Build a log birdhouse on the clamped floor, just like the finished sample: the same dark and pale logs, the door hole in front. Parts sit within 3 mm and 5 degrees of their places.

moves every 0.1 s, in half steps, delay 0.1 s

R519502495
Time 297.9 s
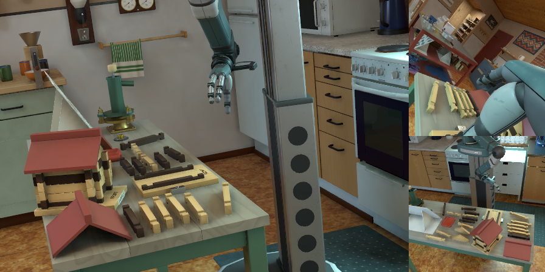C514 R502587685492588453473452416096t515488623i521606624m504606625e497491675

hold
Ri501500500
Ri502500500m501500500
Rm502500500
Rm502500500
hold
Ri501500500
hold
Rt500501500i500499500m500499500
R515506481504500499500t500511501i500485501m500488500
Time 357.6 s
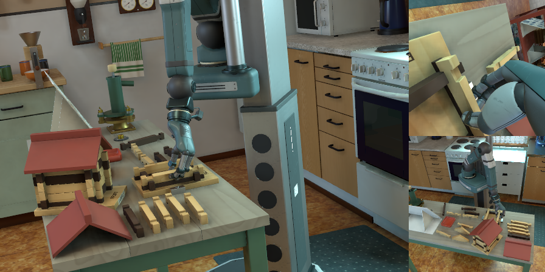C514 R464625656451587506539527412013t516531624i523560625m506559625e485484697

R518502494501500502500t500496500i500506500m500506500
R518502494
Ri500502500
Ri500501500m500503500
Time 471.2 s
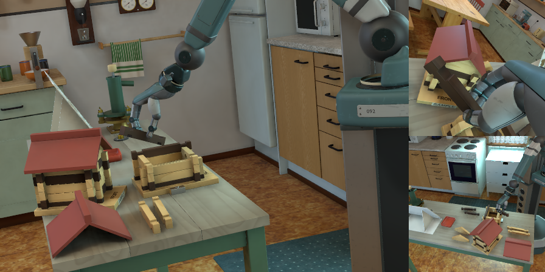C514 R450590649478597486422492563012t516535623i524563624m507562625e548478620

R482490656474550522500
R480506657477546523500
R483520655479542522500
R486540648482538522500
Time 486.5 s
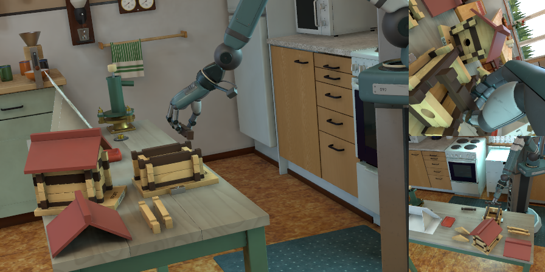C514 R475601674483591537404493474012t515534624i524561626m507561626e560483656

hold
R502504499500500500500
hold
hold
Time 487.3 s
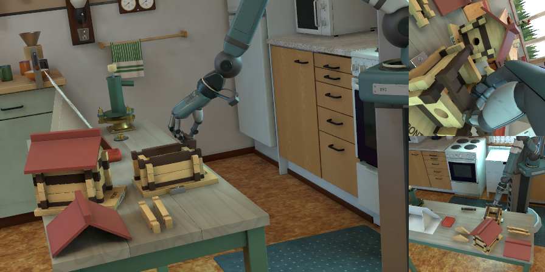C514 R475604673488592537404498472012t515534624i524561626m507561626e558484656

R500512500500500500500
R500514500
R500514500
R500514500
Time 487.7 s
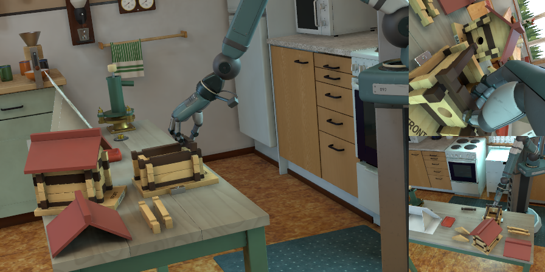C514 R475607673488592537404499472012t515534624i524561626m507561626e557485656

R499512498
R499512498
hold
hold
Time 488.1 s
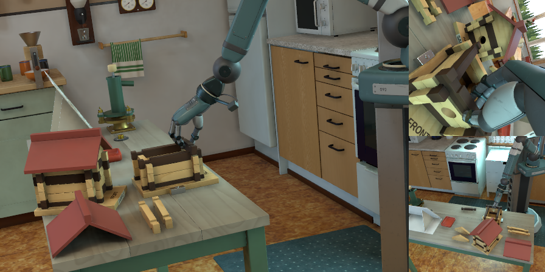C514 R475609673488592537404499472012t515534624i524561626m507561626e556487656

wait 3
R502504499
hold
hold
R500504500
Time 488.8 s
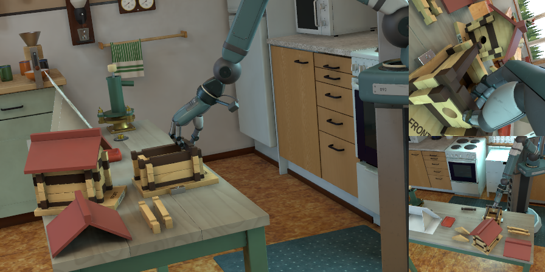C514 R475609673488592537404498472012t515534624i524561626m507561626e556487656

hold
Rt501507498i500496499m499496498
Rt500502499i500499499m500498499
Rt500499500i500501500m500501500
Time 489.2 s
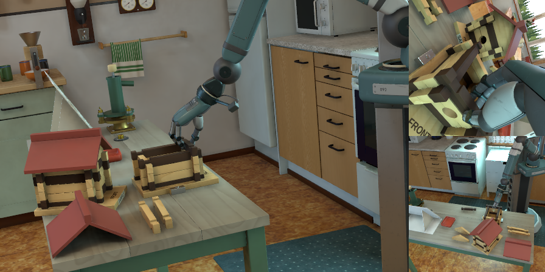C514 R475609673488592537404499472012t515534624i524561625m506561625e556487656

Rt500497500i500503500m500503500
Rt500495500i500505500m500505500
Rt500493500i500506500m500506500
Rt500495500i500504500m500504500
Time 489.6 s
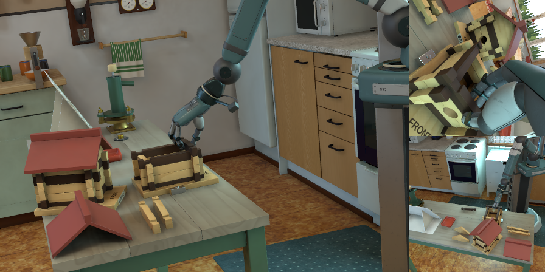C514 R475609673488592537404499472022t515529624i524566625m506566625e556487656

hold
hold
hold
R500496500
R498474501i500499500
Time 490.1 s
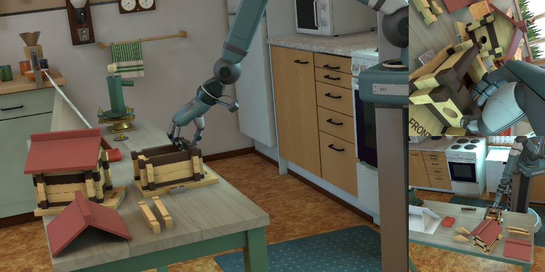C514 R475609673488592537404499472027t515526624i524568625m506568625e556486656

R496452508
R488450530503500498500
R475464555508500497500
R463492587510502497500
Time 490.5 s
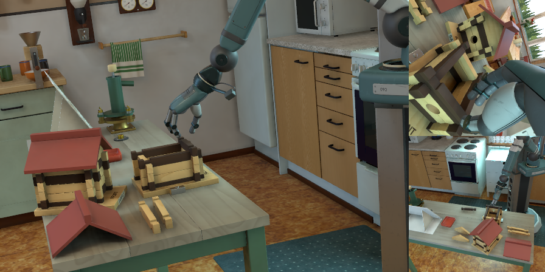C514 R472599679489591539404500472026t515526624i524567625m506568625e560483657

R459516608512502496500
R462534618514502495500
R466544620514500495500
R474548619514500495500
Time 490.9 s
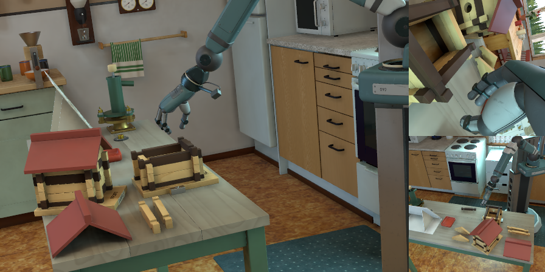C514 R465605703494588548404507474026t515526624i524567625m506568625e554493667

R478548618514500495500
R484550616511502494500
R488552608511502494500
R494552583509500495500
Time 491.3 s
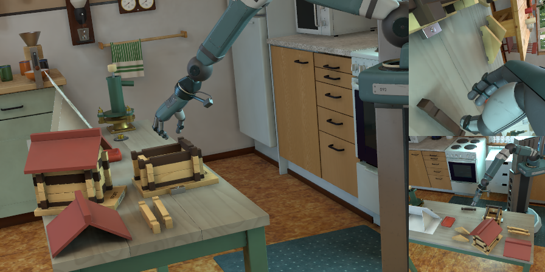C514 R461614727498584554404514476026t515526624i524567625m506568625e549509679

R497548555
R501530527503500500500
hold
hold
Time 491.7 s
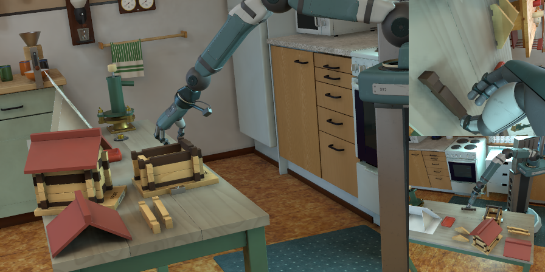C514 R461621735500582557404516476026t515526624i524567625m506568625e548516682

R500502500
R500506500
R497524502
R494544502t500505500i500495500m500495500
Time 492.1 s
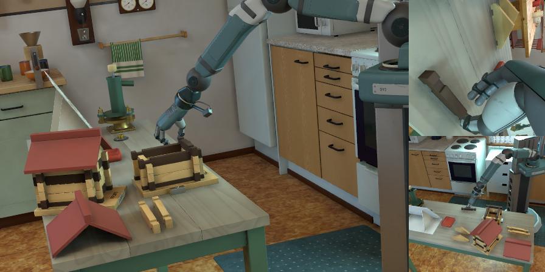C514 R460622735499582557404516476026t515526624i524567625m506568625e548518682

R496552501
R500544500t500505500i500495500m500495500
R502526499501500502500t500504500i500495500m500494500
R500510500t500504500i500495500m500494500
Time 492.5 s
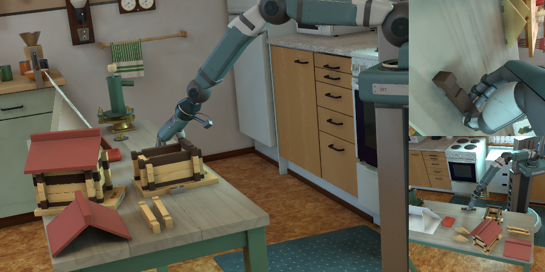C514 R460631735499582557404515476016t515531624i524561626m506562626e546525683

Rt500499500i500494500m500499500
Rt501504499i499499499m500499499
Rt501509498i499498499m500497498
Rt502513496i499497498m500495497
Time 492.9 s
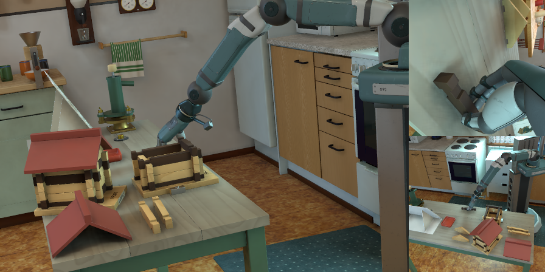C514 R460631735499582557404515476014t515531625i524559626m507560625e546525683

R500498500
R502472493t501511497i499494498m499494498
R505440486500500503500
R512408470498502507500
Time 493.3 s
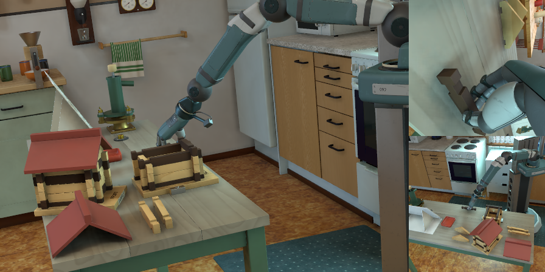C514 R460625734498582557404514476012t515533624i524560625m506560625e547519682

R518392455496504508500
R522386447495504509500
R525390448496504511500
R521406456496502508500
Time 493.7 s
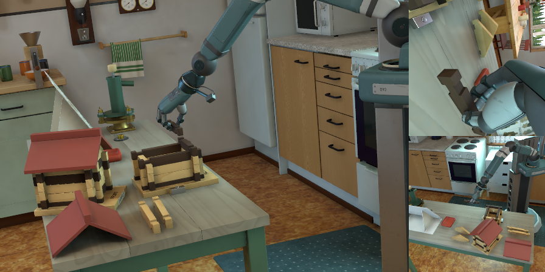C514 R464601723493583555403506478012t515533624i524559625m506560625e555496675

R517428467496502505500
R509462483497502502500
R504488495
hold
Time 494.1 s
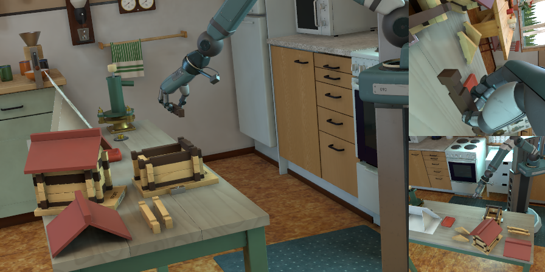C514 R467591719491584553402503479012t515533624i524559625m506560625e560488672

hold
R500502500
B508500500
B521500500
B536500500
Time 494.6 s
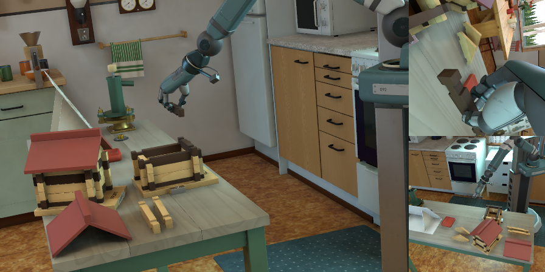C514 R466591717491584553402503479012t515533624i524559625m506560625e558488668

B547500500
B556500500
Rt499510497 B560500499
B561500500
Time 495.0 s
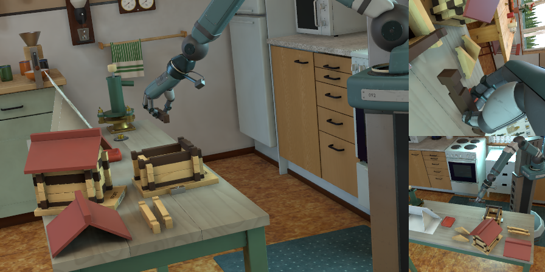C514 R452592700492584553402503479012t515533624i524559625m506560625e545488650

B556500500
B548500500
B537500499
B523500500
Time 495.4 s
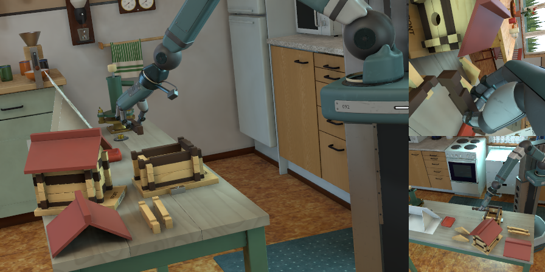C514 R437593681492584554402504479012t514533624i524559625m506560626e535484633

hold
hold
hold
hold
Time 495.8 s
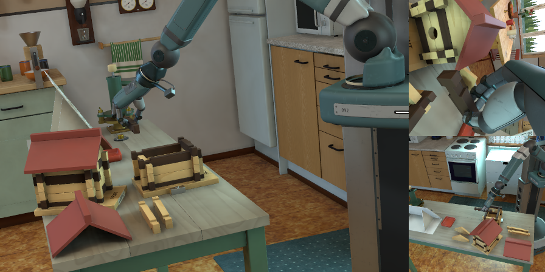C514 R437591678492584554402503480012t514533624i524559625m506560626e533485631

hold
hold
hold
hold
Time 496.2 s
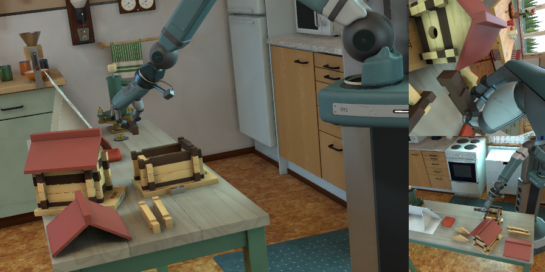C514 R436591678492584554402504480012t514533624i524559625m506560626e533485631

hold
hold
R521510488498500504500
R534524466496500508500
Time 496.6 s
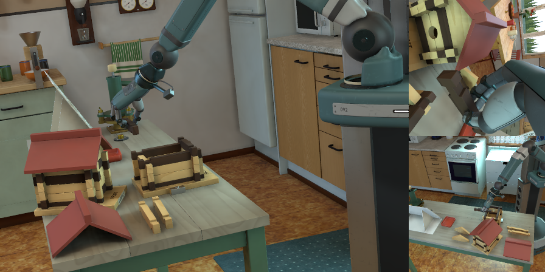C514 R437592676491584553402503480012t514533624i524559625m506560626e533485630

R545536450494500512500
R545544447494500512500
R536546465493500508500
R523540484495500504500
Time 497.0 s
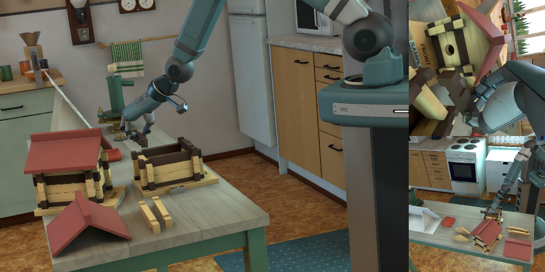C514 R444600664485585551402495481012t514533624i524559625m506560626e533484628

R513524500
hold
R507502509
hold
Rt501510497
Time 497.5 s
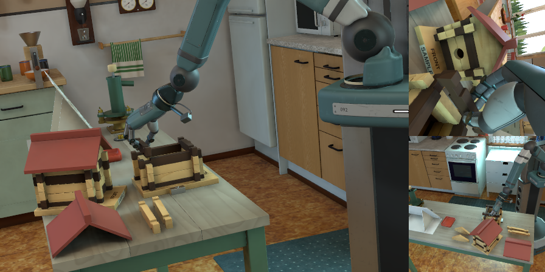C514 R445604663485585550402494481012t514533624i524559625m506560626e531485628

hold
R509498511
R511498514
R512498519
R511498517500500500500
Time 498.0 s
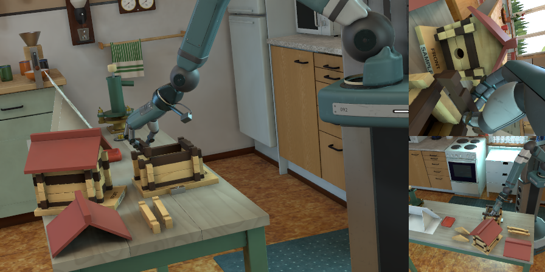C514 R445603663485585550402494481012t514533624i524559625m506560626e532485628

hold
R509500511
hold
hold
R503504508500498500500
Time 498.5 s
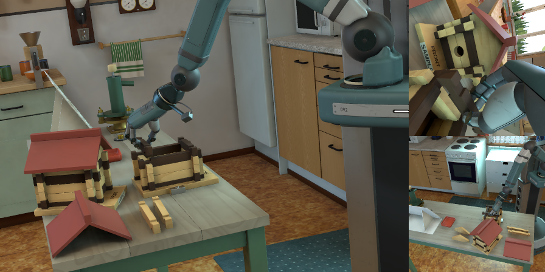C514 R446603664486585550402495481012t514533624i524559625m506560626e532485628

R500508503
R501510504500498500500
R506510508
R507510509
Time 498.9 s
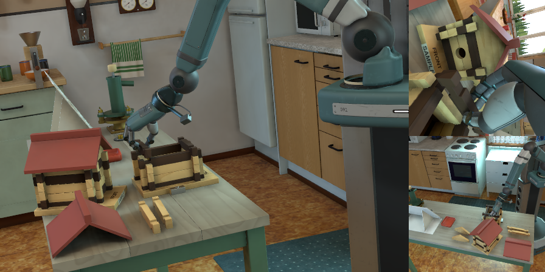C514 R445605663485585550402495480012t514533624i524559625m506560626e531486628

R507510509
R507512509
R507512509
R507512509
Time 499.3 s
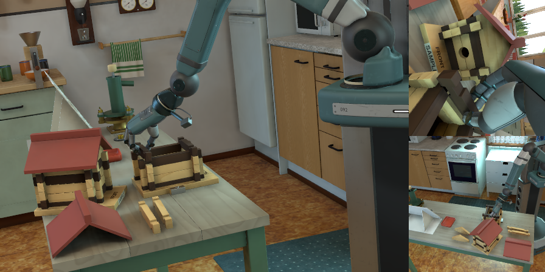C514 R445608663485585550402495480012t514533624i524559625m506560626e529488628

R507510509
hold
hold
hold
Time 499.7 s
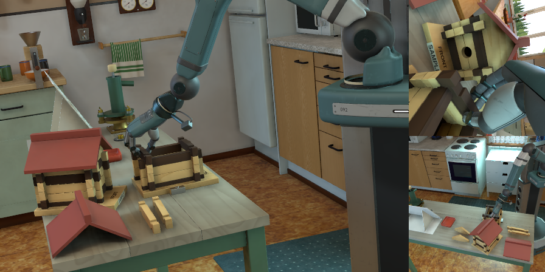C514 R445609663485585550402495480012t514533624i524559625m506560626e529488629

Rt501505499i500497499m500497499
Rt499500500i500499500m500499500
Rt500498500i500502500m500502500
R507494509t500496500i500504500m500504500
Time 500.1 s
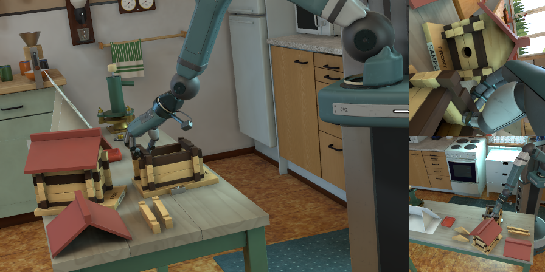C514 R445609663485585550402495480014t514531624i524560626m506561626e529488629

R508470507t501494500i500508500m500508500
R506448498497498500500t501495500m500506500
R503448468491496495500t501498500
R499466437484496489500i500501500m500500499
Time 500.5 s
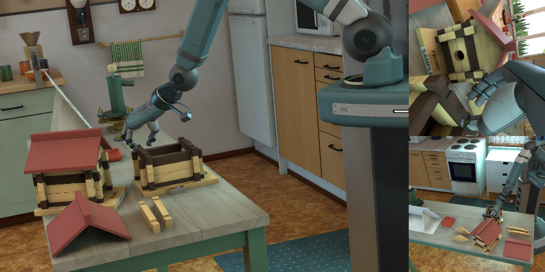C514 R445600659486587548402496479027t515526624i524567626m506568626e533483625

R498496406479496483500
R498524387476494478500
R504544378476496476500
R510554376479496476500
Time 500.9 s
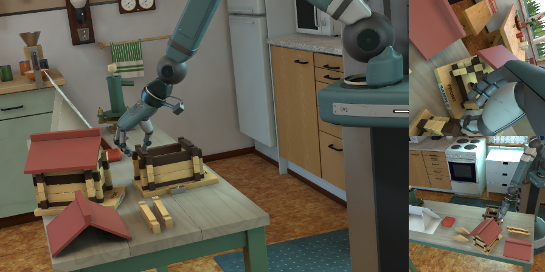C514 R444604635499594534403507476026t515526624i524567626m506567625e531482617

R514558378482496476500
R519560384484498477500
R518558412488500481500
R514552443493500488500
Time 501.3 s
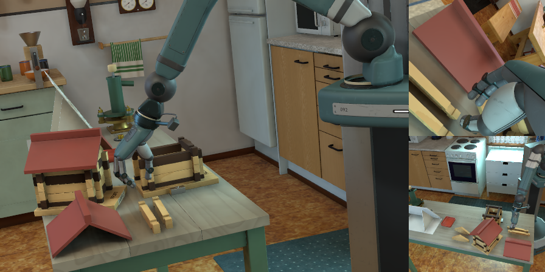C514 R448616612514596524406520473026t515526624i524567626m506567625e524488608

R509534473
R505512491499500498500
hold
hold
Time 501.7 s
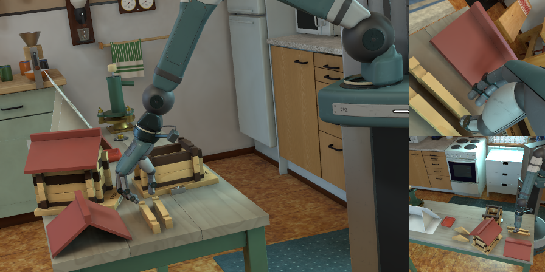C514 R449621608517596522406523473026t515526624i524567626m506567625e522491607

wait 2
R501500502
R500500497
R500500497
hold
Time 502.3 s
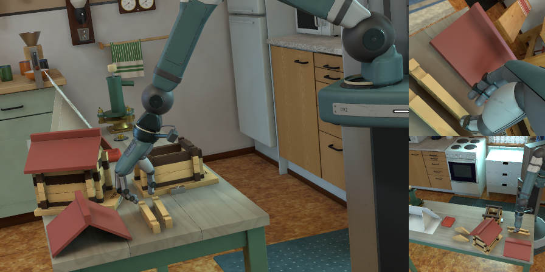C514 R448621607517596522406523473026t515526624i524567626m506567625e522491606

R502500503500500500500
hold
hold
R508528507t500502500i500498500
R512554509t501506499i499496499m500498499
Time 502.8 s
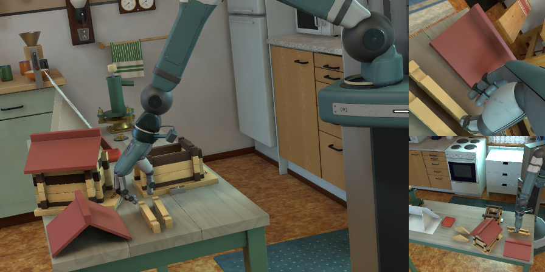C514 R448622607517596522407523473026t515527624i524567626m506567625e521493606

R510550503t500502500i500498500m500499500
R508530491498498501500t500505499i500497499m500498500
R509516483t499500500i500501500m500501500
R510510480t500504499i500498499m500499499
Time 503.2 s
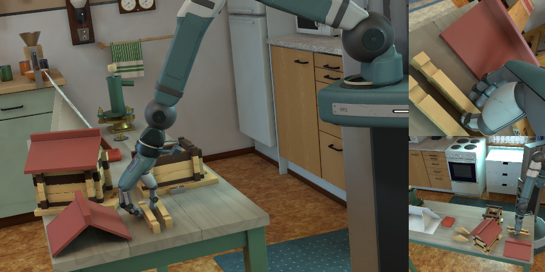C514 R449630606517596522407523472019t515531624i524564625m506566625e518497605

R510508480498500501500t500499500i500501500m501500500
R511506481497500500500t500503499i500498500m500498500
R509504488t500501501i500498501m500498501
Ri500497501m500497501
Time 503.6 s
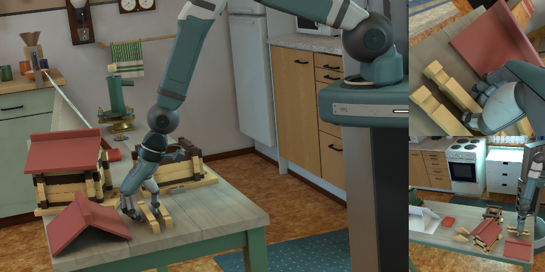C514 R451631602517596521407522472016t515532623i524563625m506564625e518498604

Rt500502501i500496500m500496501
Rt500497500i500500499m500495500
Ri500501500m500495500
Rt500502500i500499500m500499500
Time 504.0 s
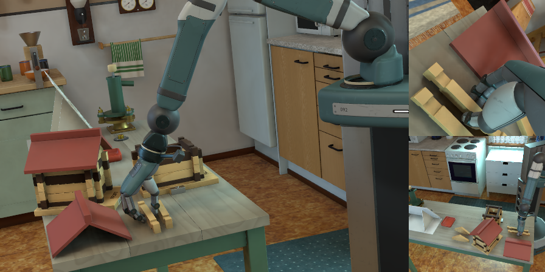C514 R451632602517596521407522472016t515530624i524562625m506560626e518498603

Rt500507499i500497500m500499499
Rt501511498i499495499m500497498
Rt501512497i499494498m500495497
Rt501510497
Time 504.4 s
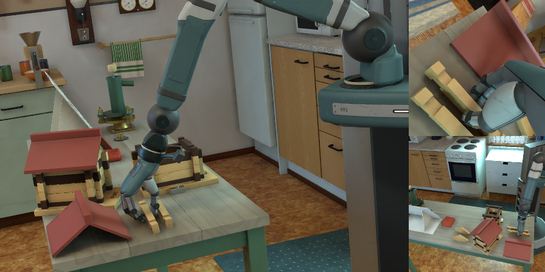C514 R451632602517596521407522472012t515533624i524561625m507560625e518498603

Rt501510497i499494498m499494497
Rm499494498
hold
Rm500495498
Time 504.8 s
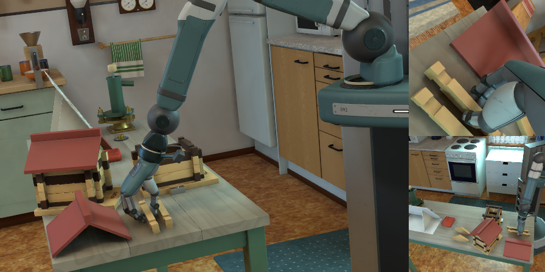C514 R451632602517596521407522472012t515533624i524560625m506559625e518498603

R504494502
R502468503
R501436507498502501500
R499404521497510502500
